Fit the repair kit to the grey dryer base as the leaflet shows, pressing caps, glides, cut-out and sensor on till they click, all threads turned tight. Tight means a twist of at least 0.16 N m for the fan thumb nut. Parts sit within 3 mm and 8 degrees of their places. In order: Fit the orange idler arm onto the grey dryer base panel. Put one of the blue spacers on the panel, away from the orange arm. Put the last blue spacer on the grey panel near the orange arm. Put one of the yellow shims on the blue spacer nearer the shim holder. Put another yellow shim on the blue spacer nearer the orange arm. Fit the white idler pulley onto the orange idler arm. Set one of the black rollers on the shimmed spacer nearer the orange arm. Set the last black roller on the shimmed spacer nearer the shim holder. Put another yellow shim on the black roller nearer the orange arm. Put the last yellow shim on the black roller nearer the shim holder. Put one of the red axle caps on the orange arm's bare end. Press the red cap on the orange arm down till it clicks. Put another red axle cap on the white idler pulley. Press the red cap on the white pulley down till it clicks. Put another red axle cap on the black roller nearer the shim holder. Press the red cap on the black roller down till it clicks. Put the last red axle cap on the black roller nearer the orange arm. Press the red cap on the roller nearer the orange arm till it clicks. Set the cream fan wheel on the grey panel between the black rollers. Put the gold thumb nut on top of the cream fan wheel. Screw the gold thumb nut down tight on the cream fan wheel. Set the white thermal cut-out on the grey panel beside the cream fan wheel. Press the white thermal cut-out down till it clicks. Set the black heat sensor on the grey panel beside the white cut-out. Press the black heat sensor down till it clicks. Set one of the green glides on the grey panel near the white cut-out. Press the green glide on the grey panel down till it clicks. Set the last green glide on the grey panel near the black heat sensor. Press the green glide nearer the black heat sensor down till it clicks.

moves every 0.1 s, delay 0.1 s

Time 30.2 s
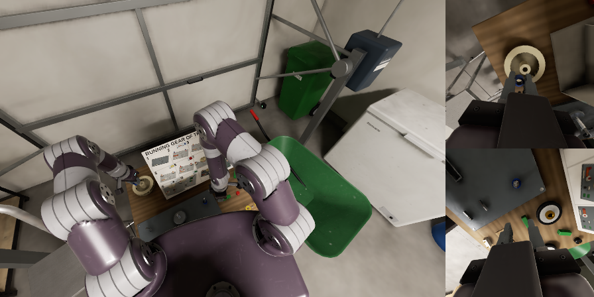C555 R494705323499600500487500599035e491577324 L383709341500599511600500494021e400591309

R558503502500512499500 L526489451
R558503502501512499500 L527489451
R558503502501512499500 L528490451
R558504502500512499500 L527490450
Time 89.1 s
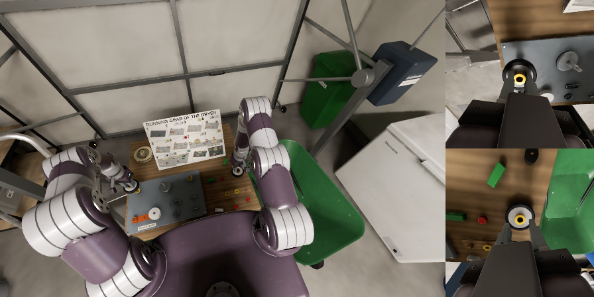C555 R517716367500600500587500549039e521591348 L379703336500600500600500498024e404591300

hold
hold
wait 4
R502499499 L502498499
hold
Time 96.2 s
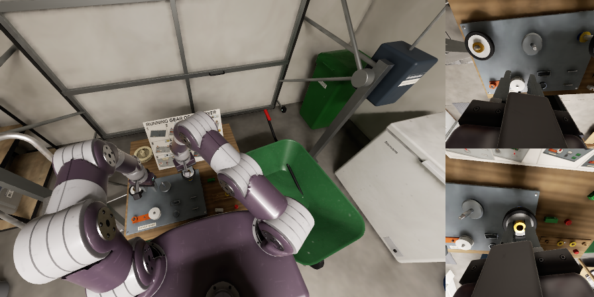C555 R449702354500600500587500549024e479588325 L409698329500600500600500498038e422580297

hold
R501499499
L501499499
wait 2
R500503500
R500508501
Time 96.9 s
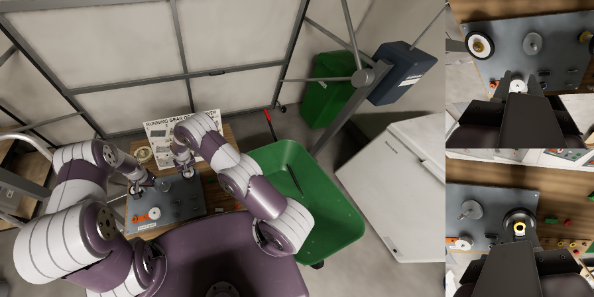C555 R449702354500600500587500549024e479588326 L408698329500600500600500498038e422580297

R500514500
R501515500
R501510499
R501503499
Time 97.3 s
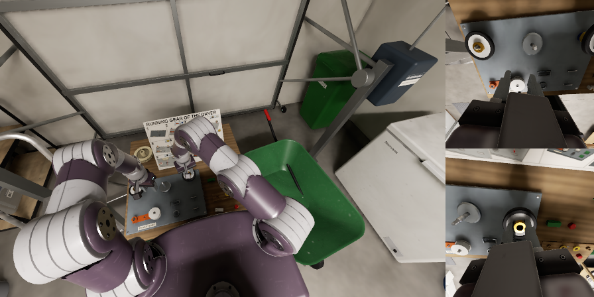C555 R449708354500600500587500549024e478593326 L408698329500600500600500498038e422580297

hold
hold
R501509499
R501518499
R501518499
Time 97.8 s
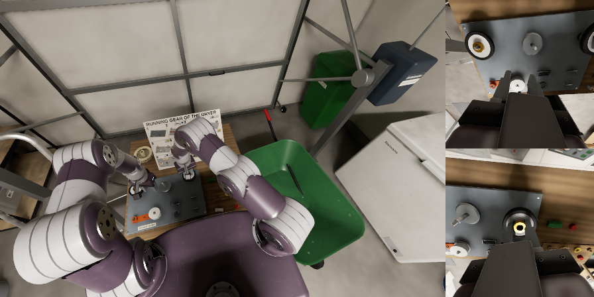C555 R448710355500600500587500549024e477595327 L408698329500600500600500498038e422580297

R501510499
R501504499
hold
hold
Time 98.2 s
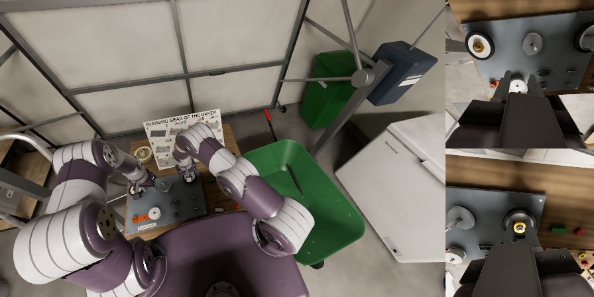C555 R449716354500600500587500549024e477600327 L408698329500600500600500498038e422580297

R501499499500500500514
hold
hold
hold
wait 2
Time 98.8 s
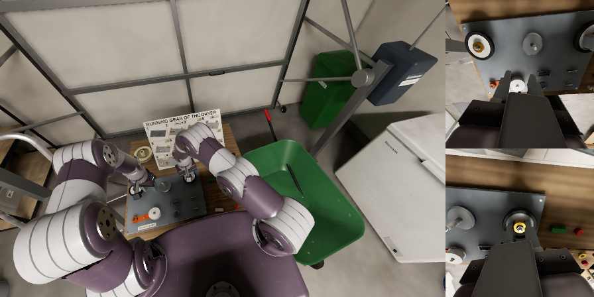C555 R449716354500600500587500549034e477600327 L408698329500600500600500498038e422580297

hold
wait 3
R502491500
R504481499 L503499499
R515473496 L510500500
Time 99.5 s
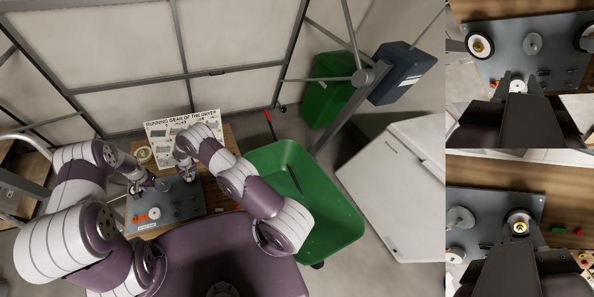C555 R449715354500600500587500549038e477599327 L408698329500600500600500498038e422580297

R529471491 L519501500
R543478487 L534503501500499500500
R552488485 L547505502500498500500
R555494484 L553506503500497500500
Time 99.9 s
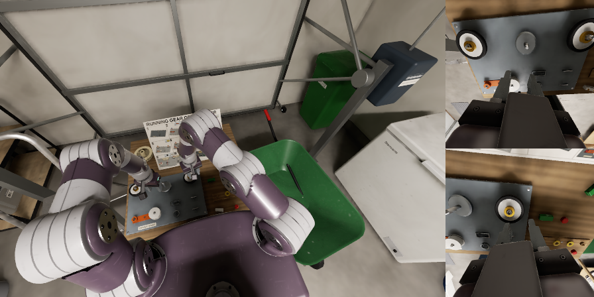C555 R459704352499600500587500549038e482585327 L416699329500600500600500499038e426580298

R555496484 L555506503501497500500
R555496484 L556506502501497499500
R555496483 L556506501500497499500
R555496483 L556506502500497499500
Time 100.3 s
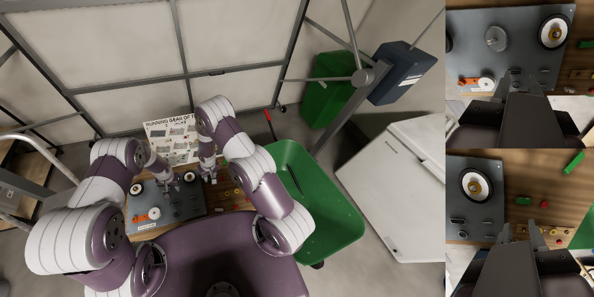C555 R481702346499600500587501549038e491577331 L437702330499600500600501503038e439581300

R555497483 L556507502500497499500
R554497483 L556507502501497499500
R554496484 L556506502501497499500
R554496484e523498507 L555506502500497499500e531513497
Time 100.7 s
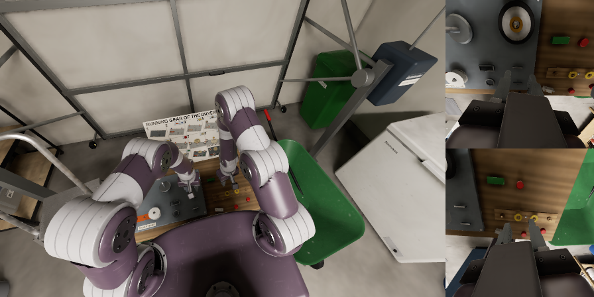C555 R503701339499600500587501549038e505574336 L460705331499600500600501507038e454584302

R554496483e547499511 L554506502500497498500
R554496484e556499508 L555506502500497498500
R554496484 L555507502500497499500
R553496484 L553510502500498499500
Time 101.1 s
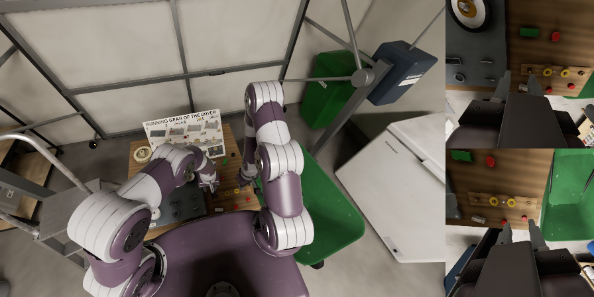C555 R525699333499600500587501549038e525572340 L482707332499600500599501512038e467590301

R550496485 L548512502501498499500
R538498487 L534516501
R525498492 L518517500500499499500
R512499496 L506514499
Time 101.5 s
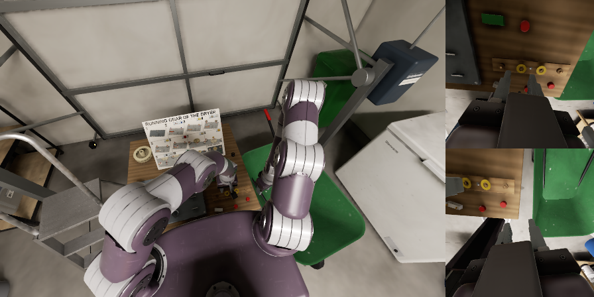C555 R544698327499600500587501549038e547571338 L500712333498600500599501514038e477598300

R503499498 L501508500
L499504500
hold
hold
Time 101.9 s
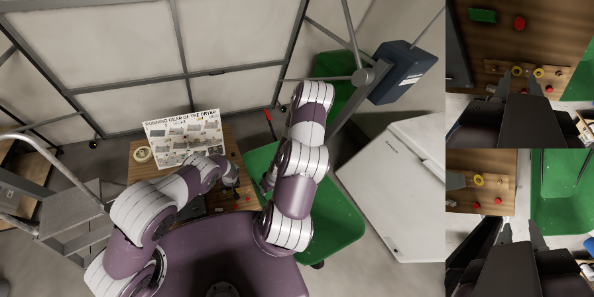C555 R548697326500600500587500549038e551571337 L502717333499600500599501515038e479602301

L500500498
hold
hold
hold
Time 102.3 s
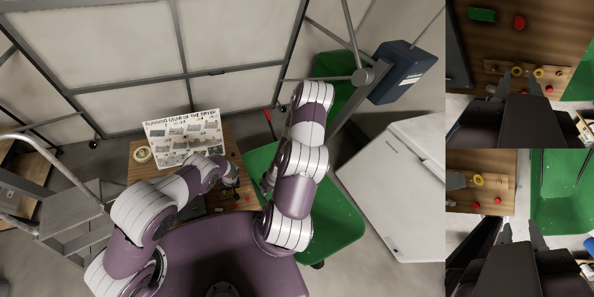C555 R548697326500600500587500549038e551571337 L502717333499600500599501515038e479602301

hold
L499499499
R499499499 L498499499
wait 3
L498502498
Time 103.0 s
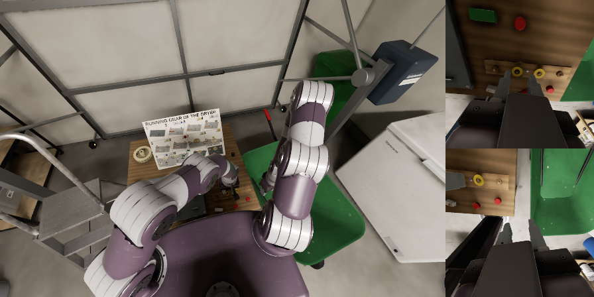C555 R548697326500600500587500549038e551571337 L502717333499600500599501515038e479602301

L496505498
L495506497
L495507498501500499500
L496513498
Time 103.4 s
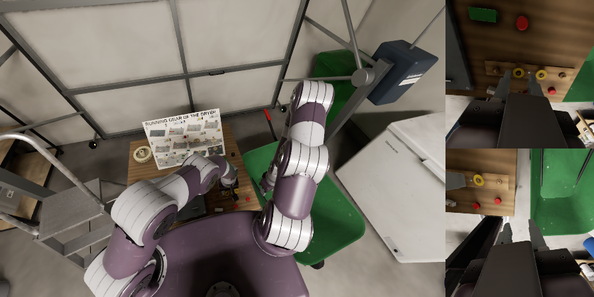C555 R548697326500600500587500549038e551571337 L501719332499600500599501515038e478603302

L498518499
R499499499 L499513499
hold
L500499499500500500500
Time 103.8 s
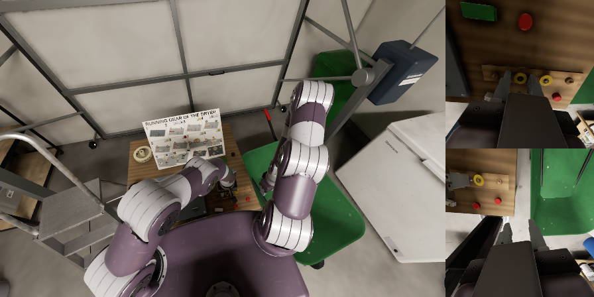C555 R548697326500600500587500549038e551571337 L500725332500600500599500515038e478608302

R499499498 L499499498500500500480
hold
hold
hold
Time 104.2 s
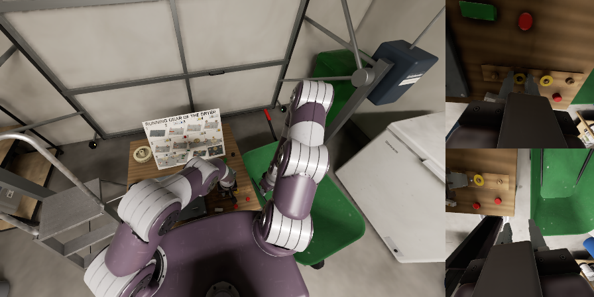C555 R548697326500600500587500549038e551571337 L500725332500600500599500515026e478608302

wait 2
L499490499
L496480499
L480474500
L461475500
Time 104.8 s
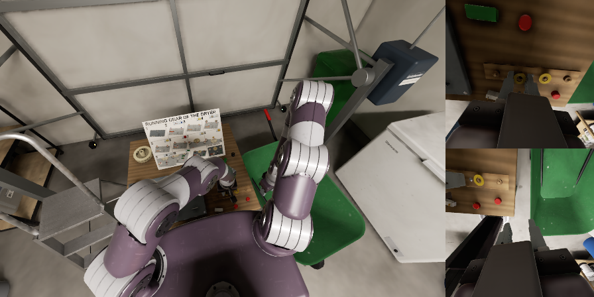C555 R548697326500600500587500549038e551571337 L499722332500600500599500515026e478605302

L448482500
L443488500
L441492501
L441493501
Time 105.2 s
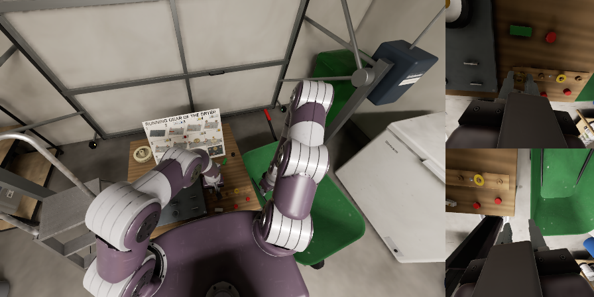C555 R548697326500600500587500549038e551571337 L481714333501600500599499515026e466595303

L441493500
L440492500
L440492500
L440493500
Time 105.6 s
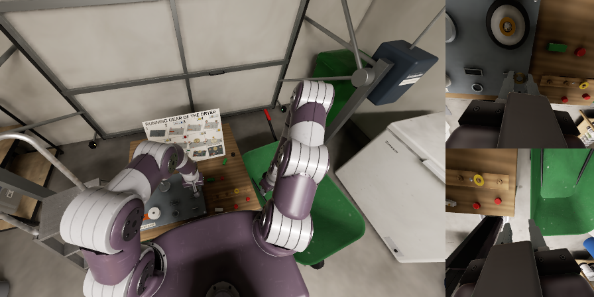C555 R548697326500600500587500549038e551571337 L457711334501600500599499515026e451590305

L440493500
L441493501
L441492500
Re499500501 L440492500e465500493
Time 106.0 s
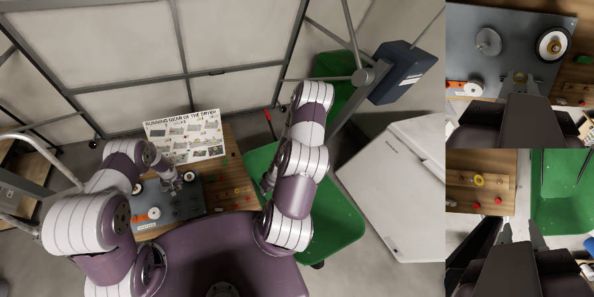C555 R548697326500600500587500549038e552571337 L434708335501600500599499515026e436587305

L440492501
L440492501
L441493500
L440493500
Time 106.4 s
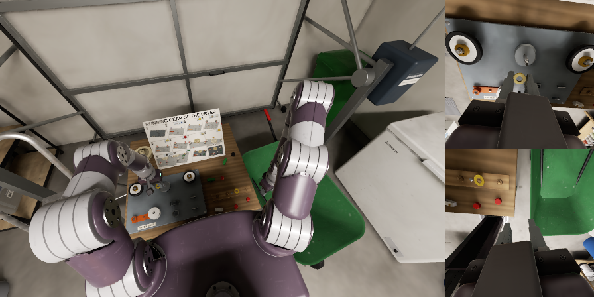C555 R548697326500600500587500549038e552571337 L410705336501600500599499515026e421587302

L441494500
L444497500
L455506500
L471513499
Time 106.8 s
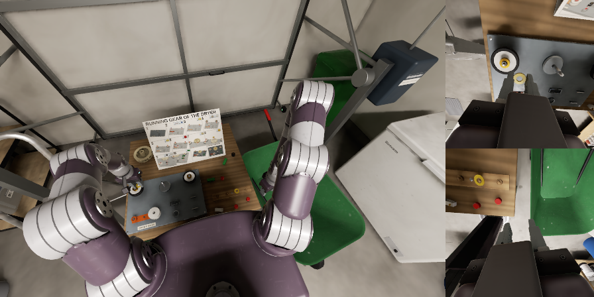C555 R548697326500600500587500549038e552571337 L387703336501600500599499515026e408590301

L486513499
L496509500
L500505500500500501500
L500502500
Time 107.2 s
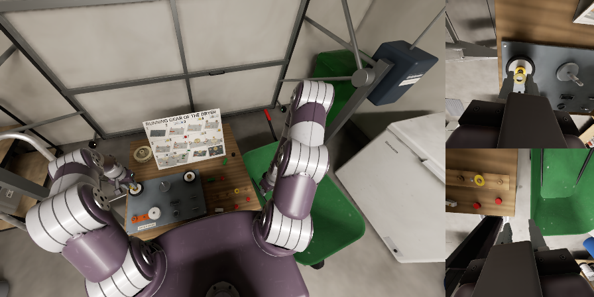C555 R548697326500600500587500549038e552571337 L379708336501600500599499515026e404596301

hold
L500500499
hold
hold
hold
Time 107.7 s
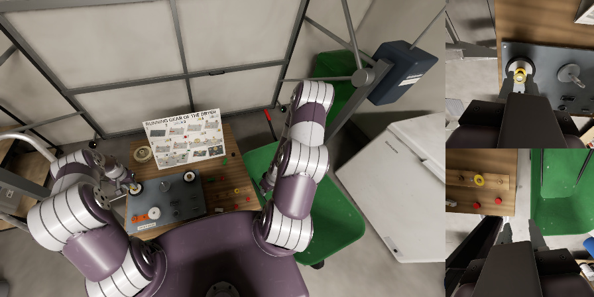C555 R548697326500600500587500549038e552571337 L379709337500600500599500515026e403597301

hold
L501499499
hold
L501499499
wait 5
L501503500
L501507500
L501512499
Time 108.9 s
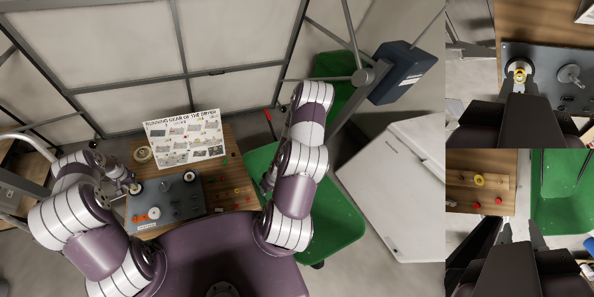C555 R548697326500600500587500549038e552571337 L379710337500600500599500515026e403597302

L500513499
L500509499
L500503499
hold
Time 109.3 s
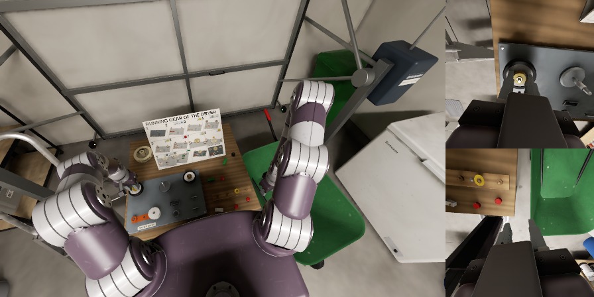C555 R548697326500600500587500549038e552571337 L379714337500600500599500515026e403601303

hold
L501500499500500500513
hold
hold
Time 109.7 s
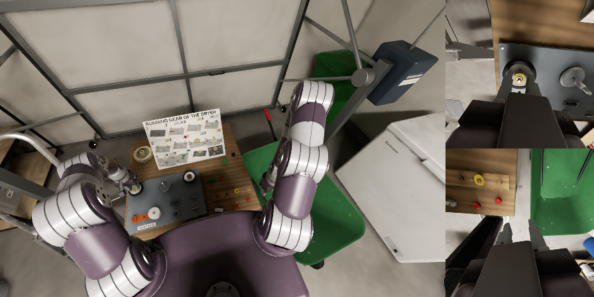C555 R548697326500600500587500549038e552571337 L380714337500600500599500515039e403601302

hold
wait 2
R493502501 L500491499
R484505504 L502483499
R471509508 L511475496
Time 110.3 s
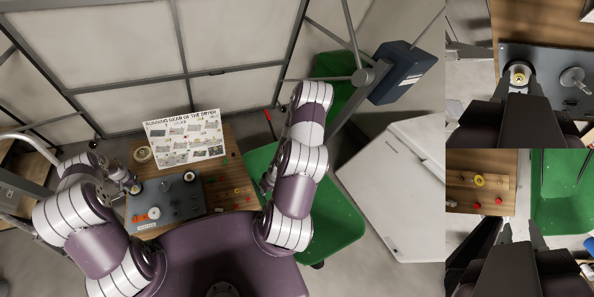C555 R547698326500600500587500549038e551572338 L380713337500600500599500515039e403600302

R460513511 L523471493
R453515512 L536473490
R452516512 L544480488
R454519512 L548485486
